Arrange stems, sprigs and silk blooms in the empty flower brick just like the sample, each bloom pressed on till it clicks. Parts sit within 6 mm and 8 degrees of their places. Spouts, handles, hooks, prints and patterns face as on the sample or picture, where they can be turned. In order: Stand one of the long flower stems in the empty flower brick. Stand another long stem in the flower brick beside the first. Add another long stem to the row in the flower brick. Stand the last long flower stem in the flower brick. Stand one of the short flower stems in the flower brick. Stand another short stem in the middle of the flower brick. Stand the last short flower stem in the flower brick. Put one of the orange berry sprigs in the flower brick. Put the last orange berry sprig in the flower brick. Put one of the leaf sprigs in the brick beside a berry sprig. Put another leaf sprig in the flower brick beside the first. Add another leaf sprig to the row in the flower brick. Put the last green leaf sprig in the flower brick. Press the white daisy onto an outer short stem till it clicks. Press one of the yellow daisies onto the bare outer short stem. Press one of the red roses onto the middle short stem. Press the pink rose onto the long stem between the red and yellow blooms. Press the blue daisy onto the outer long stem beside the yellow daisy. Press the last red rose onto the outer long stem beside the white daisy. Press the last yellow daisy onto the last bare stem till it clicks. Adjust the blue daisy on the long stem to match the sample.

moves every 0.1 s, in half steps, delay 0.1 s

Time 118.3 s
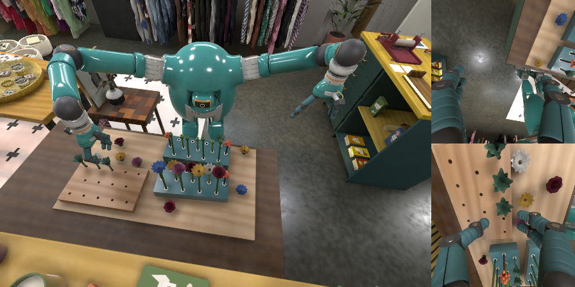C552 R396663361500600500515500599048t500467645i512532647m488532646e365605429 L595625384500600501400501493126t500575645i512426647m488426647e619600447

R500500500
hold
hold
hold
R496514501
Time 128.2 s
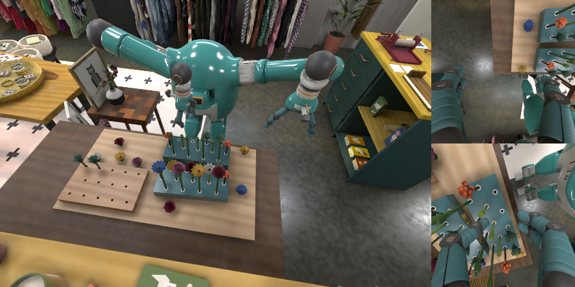C552 R473656403499600504540497592048t500467645i512532646m488532646e405582428 L568625366501600500402500519126t500575645i512426647m488426647e607600421

R397500458497500500500
R396498456
R397502458
R399506456e450518529
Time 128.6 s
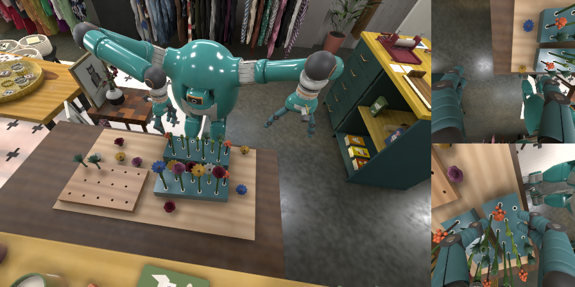C552 R452656394500600502540498592048t500467645i512532646m488532646e390587433 L568625366501600500402501519126t500575645i512426647m488426647e607600421

R399506454497498500500
R398506455497496500500
R398508455499490501500
R398506455499482501500
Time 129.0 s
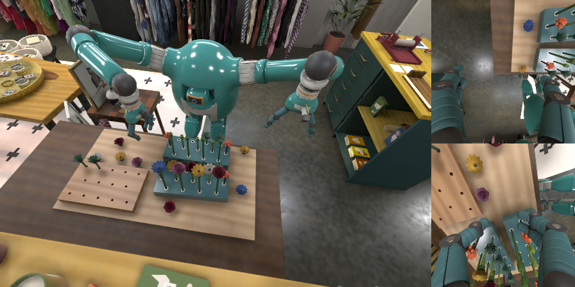C552 R432657385500600502539498592048t500467645i512532646m488532646e379592439 L568625366501600500402500519126t500575645i512426647m488426647e607600421

R399508454497476500500
R400510455497472500500
R399510454497470500500e486522502
R400510455499472501500e494516497
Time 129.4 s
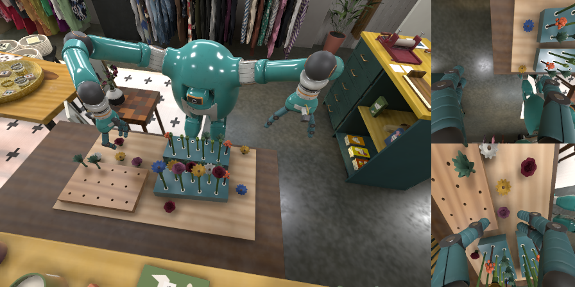C552 R407659374501600501523499597048t500467645i512532646m488532646e373599441 L568625366501600500402501519126t500575645i512426647m488426647e607600421

R406512458499480501500
R417516462499486501500
R439514471
R464512484
